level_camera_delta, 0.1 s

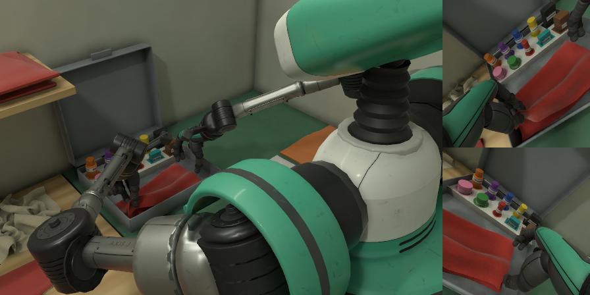R -89 732 996, -8 100 -1, -69 -5 73, 58, tips 15 11 124, 24 83 126, 7 83 125, -10 40 66, -21 39 60. L -222 738 844, 14 99 -9, 63 -15 -76, 0, tips 15 -35 125, 25 -50 126, 6 -50 126, -10 -43 56, -22 -42 51. Base. Camera 789, 0 56 83, 100 0 0

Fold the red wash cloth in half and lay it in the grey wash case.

R500500500500500500501t500500500i499500499m500500500r500500500l500500500 L493491508502500502500t504464483i493518492m499517489r500501500l501500501
